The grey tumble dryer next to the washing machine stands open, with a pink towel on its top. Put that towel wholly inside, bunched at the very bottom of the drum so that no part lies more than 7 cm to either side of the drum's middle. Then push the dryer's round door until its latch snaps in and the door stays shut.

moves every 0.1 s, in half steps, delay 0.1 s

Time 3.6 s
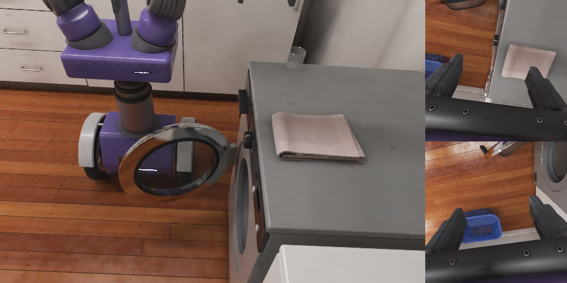C546 R437570410500600500600500497094e394536466 L527562411500600500600500497094e497538470

hold
R500506500 L500506500e500506500
R500518500e500518500 L500518500e500518500
R500534500e500532500 L500534500e501532501
R500548500e496538501 L500548500e500538506
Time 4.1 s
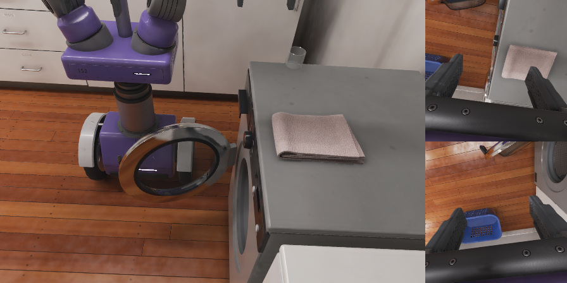C546 R437573410500600500600500497094e394537466 L527565411500600500600500497094e497540470

R500552500e496540501 L500552500e499538508
R500546500e499540501 L500546500e500538506
R500540500e500540500 L500540500e500540500
R500538500e500540500 L500538500e500540500
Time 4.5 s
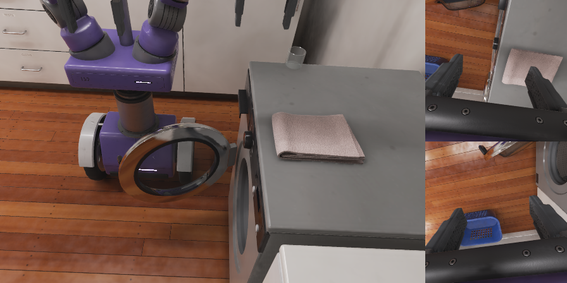C546 R437583410500600500600500497094e393546467 L527576411500600500600500497094e497548472

R499532499e501542499 L500532500e500544494
R500516500e506534498 L500518500e499538490
R500504500
hold
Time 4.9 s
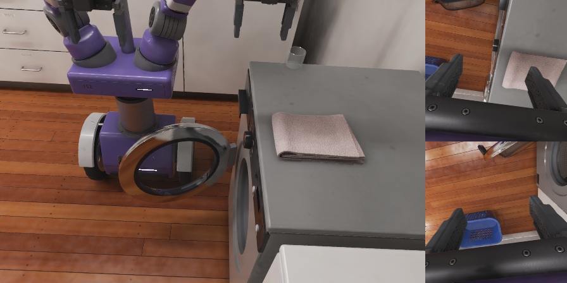C546 R437589410500600500600500497094e394554466 L527581411500600500600500497094e497557470

hold
hold
R479502503 L519512491492500499500
R451502508 L538524483482500500500
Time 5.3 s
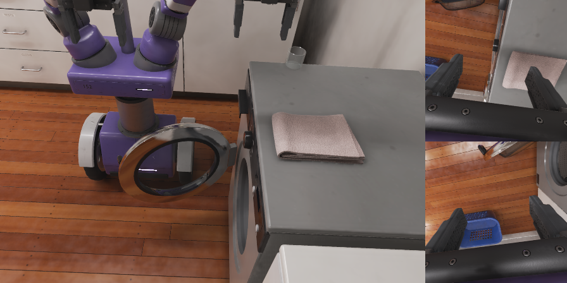C546 R437589410500600500600500497094e394555466 L527581411500600499600500497094e497557470

R427498514 L557534477474500501500
R414498514 L570542468469500501500
R403500514 L582550463464500502500
R398500515 L585554463462498502500
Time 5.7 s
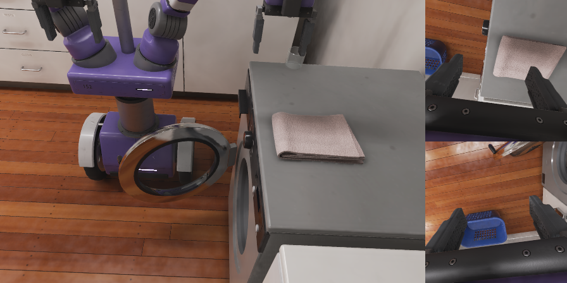C546 R423589412500600500600500497094e382549472 L538588406500599483600500497094e501557475

R403500517 L585558463465498499500
R414500514 L583560464470500500500
R433500509 L574566469480500502500
R454500506 L562566477489500499500
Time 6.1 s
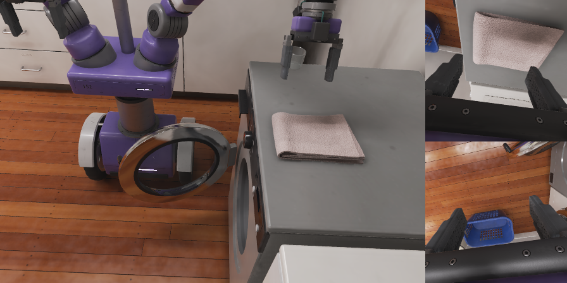C546 R400589416500600500600500497094e368546481 L558602398499591458600500498094e508560477

R476500503 L544554483
R491500502 L529538488
L516522494
hold
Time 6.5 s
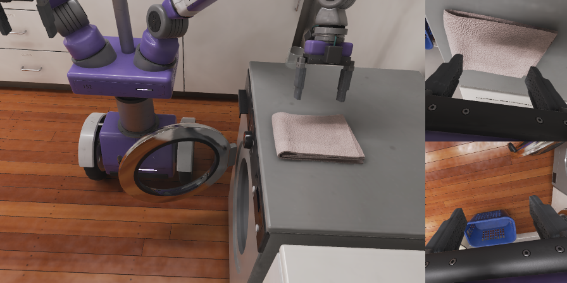C546 R396589416500600500600500497094e365545483 L567612394499589455600500497094e514567473

hold
hold
L500524500
L500546500
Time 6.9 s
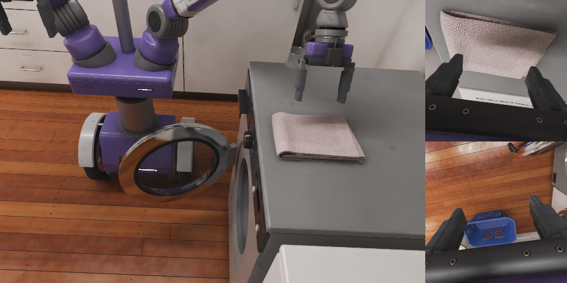C546 R396589416500600500600500497094e365545483 L567613394499589455600500498094e514568473

L500556500
L500554500
L500550500
L500540500
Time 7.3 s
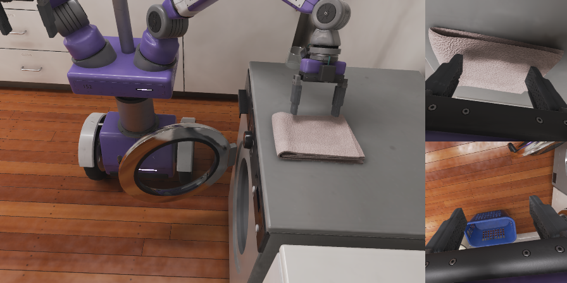C546 R396589416500600500600500497094e365545483 L567623394499589455600500498094e515568474

L500524500
hold
hold
L501508501501500501490
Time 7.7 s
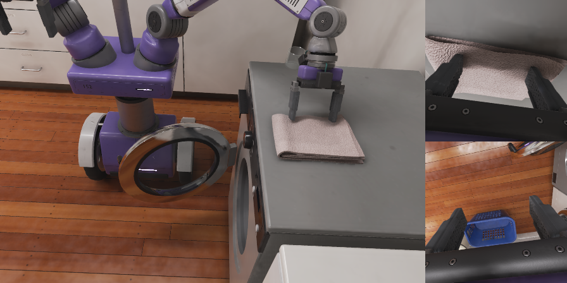C546 R396589417500600500600500497094e365545483 L567628394499589454600500498094e515568474

L501508501501500501490
L500508500501500501490
L500508500501500499490
L500508500501500499490
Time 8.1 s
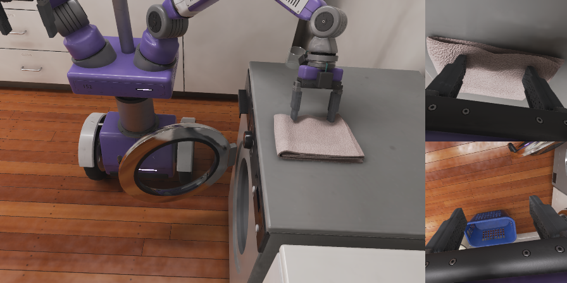C546 R396589417500600500600500497094e365545483 L567628394499589454600500498081e516568474

L501506501501500501490
L501508501501500501490
L500508500501500501490
L500506500500500500490
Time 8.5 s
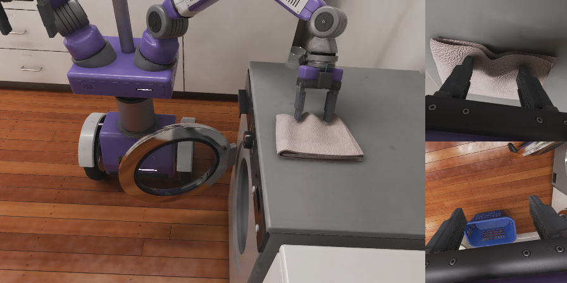C546 R396589417500600500600500497094e365545483 L567628394499589454600500498065e516568474

L500508500500500500490
L500508500503500500490
hold
L500508500501500501497
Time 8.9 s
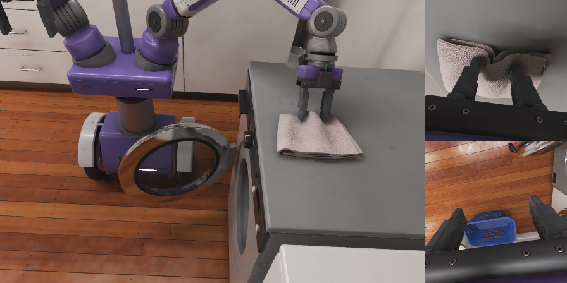C546 R396589417500600500600500497094e365545483 L567628394499589454600499498047e515568474

hold
hold
L500508500501500501490
L500508500501500501490
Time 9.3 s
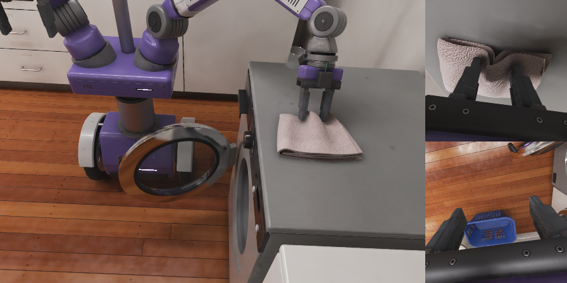C546 R396589417500600500600500497094e365545483 L567628394499589454600500498038e515568474

L500508500501500501490
L500508500501500499490
L500508500501500499490
hold
L501508501501500501490
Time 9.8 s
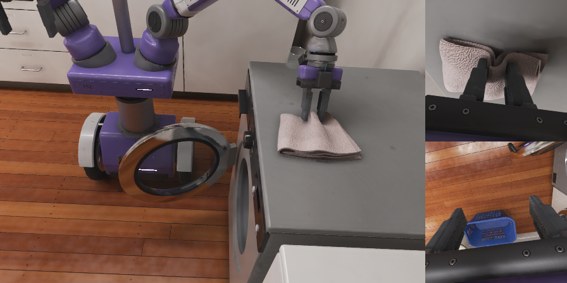C546 R396589417500600500600500497094e365545483 L567628394500589454600499498027e515568474

L501508501501500501490
L500508500501500501490
hold
L503508500501500501490
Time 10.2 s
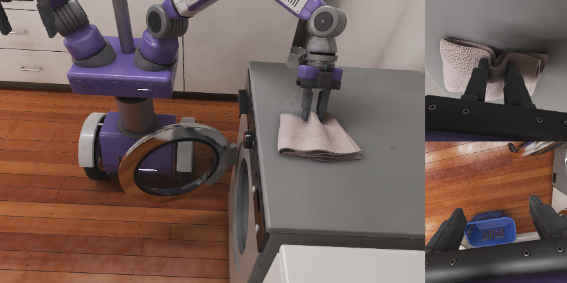C546 R396589417500600500600500497094e365545483 L567628394499589454600500498024e515568474

L503508500501500499490
L503508500501500499490
L501506501500498500491
L503508500501498501491
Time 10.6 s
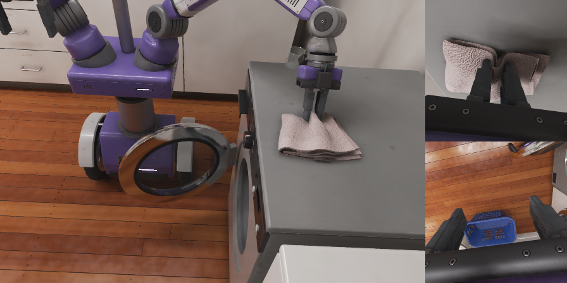C546 R396589417500600500600500497094e365545483 L567628394499589454600500497018e515568474

hold
L503508500501500499500
hold
hold
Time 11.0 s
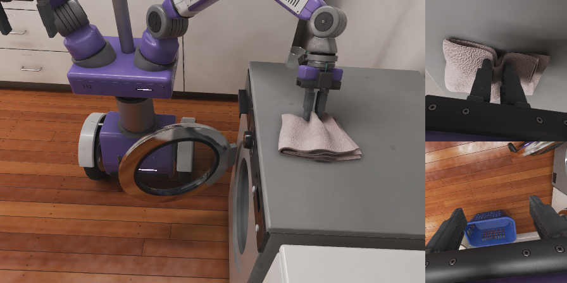C546 R396589417500600500600500497094e365545483 L567628394499589454600500498018e515568474

hold
L501484501
L501458501
L501430499
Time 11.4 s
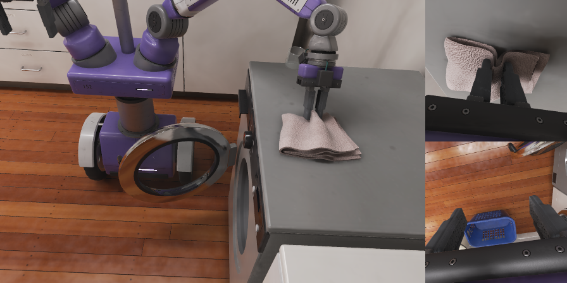C546 R396589416500600500600500497094e365545483 L567626394499589455600500498018e515568474

L499414499
L493408498499494499500
L487412498497484497500
L480436496495474494500
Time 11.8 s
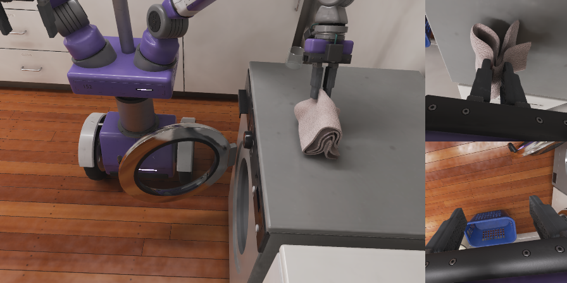C546 R396589416500600500600500497094e365545483 L566608394501589454600499502018e513567474

L475464496493468493500
L472484495492464491500
L470492497494462490500
L470494497493462493500
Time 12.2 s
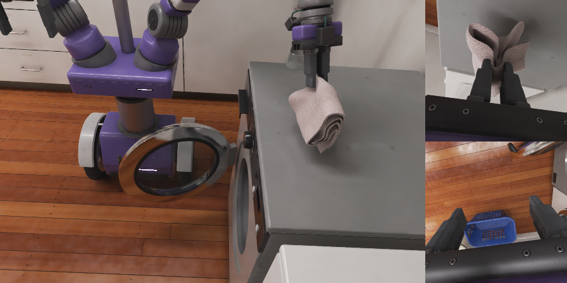C546 R396589416500600500600500497094e365545483 L561601393515587452597495522018e505557479

L470494497493464493500
L473494497492462491500
L472494498492462491500
L469494498493462493500
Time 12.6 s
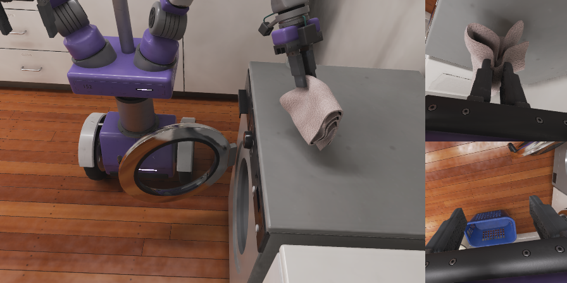C546 R396589416500600500600500497094e365545483 L554599393536582455586490551018e498551484

L470494500495462491500
L470496500496462490500
L469498498498464489500
L466500498502466485500
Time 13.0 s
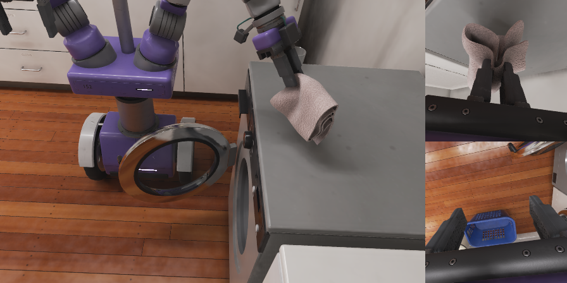C546 R396589416500600500600500497094e365545483 L549598392550578463571488569018e494549485

L466500498508470479500
L468502497517478474500
L470504497524486473500
L472506495528492475500
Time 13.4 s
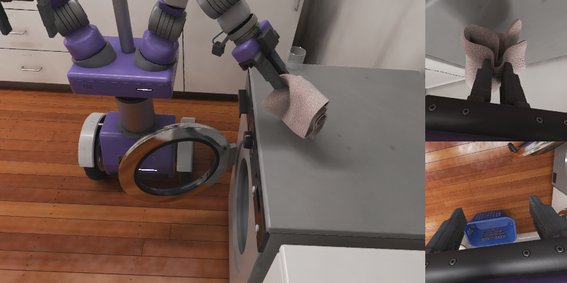C546 R396589416500600500600500497094e365545483 L541599392569570482551470581018e489550477

L475506496528494475500
L475506496530494476500
L475506496530494476500
L476508497531494478500
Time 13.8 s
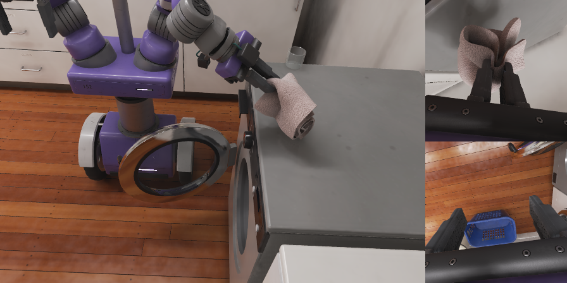C546 R396589416500600500600500497094e365545483 L536600391580561497542449575018e483554466

L479508497534496481500
L483508499535498485500
L486510502538500488500
L488512505537500491500
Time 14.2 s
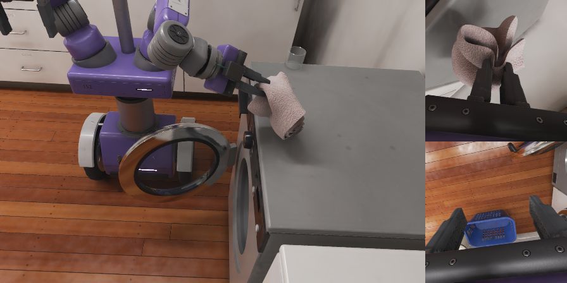C546 R396589416500600500600500497094e365545483 L531602390587547515531425558018e477560456

L491512505537500494500
L493512504539502495500
L493514504539502495500
L493518501537500497500
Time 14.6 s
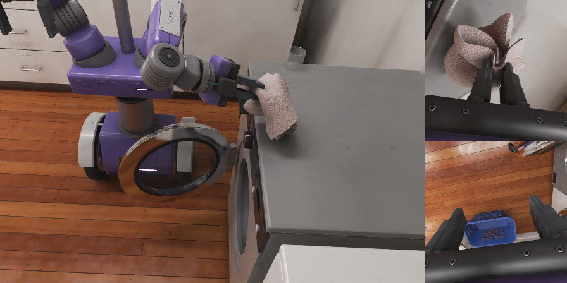C546 R396589416500600500600500497094e365545483 L528604391589537525528410534018e473565450

L493526495534500496500
L492542485527500495500
L492556475519498494500
L490560471510498494500
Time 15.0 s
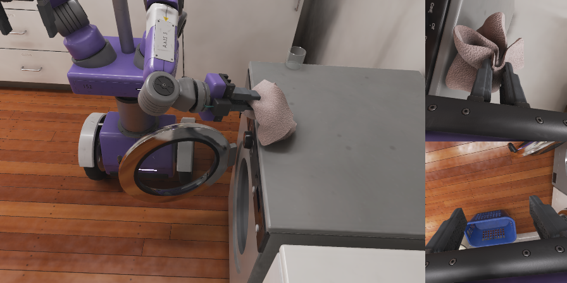C546 R396589417500600500600500497094e365545483 L527612389590528533525404513018e471573443

L493556471506498495500
L494548476504500496500
L496538480504500496500
L498522489
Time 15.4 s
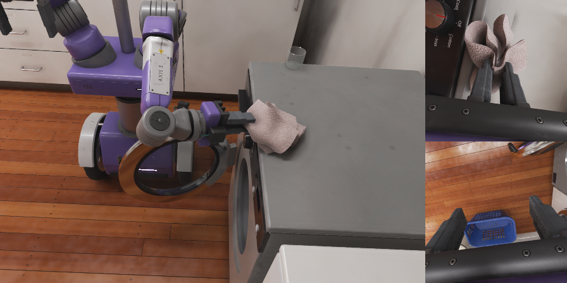C546 R396589416500600500600500497094e365545483 L525622384590524536522403509018e468586435

L499508496500500500500
hold
hold
hold
L503478503493502501500
